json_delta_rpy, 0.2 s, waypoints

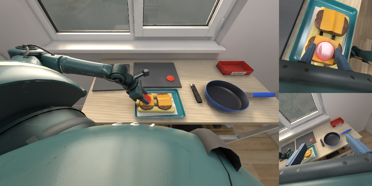R 302 -305 1386, 85 27 -46, 27 -96 -5, 110. L 378 172 929, 32 -46 -83, -80 -59 2, 54. Base. Head 31 52. Camera 93 39 1369, 52 32 -79, 52 -85 0

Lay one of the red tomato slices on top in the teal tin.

{"right": {"position": {"x": 0.0, "y": 0.0, "z": -0.2}}, "left": {"position": {"x": 0.2, "y": 0.2, "z": 0.7}, "rotation": {"roll": 0.0, "pitch": 0.0, "yaw": 0.1}, "grip": 0.60}, "base": {"forward": 0.1, "left": -0.1, "turn_left": 0.0}}
